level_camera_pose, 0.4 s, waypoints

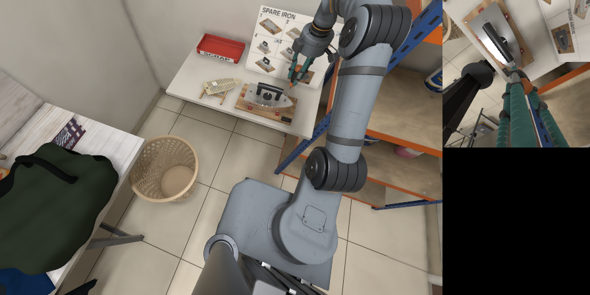R 313 587 578, 0 100 1, 19 -1 98, 38. Base. Camera 810, 0 92 40, 100 0 0
R578647395500600501519499598038 B500500500

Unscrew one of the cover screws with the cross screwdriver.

R578644394500600499490501599024 B501500500
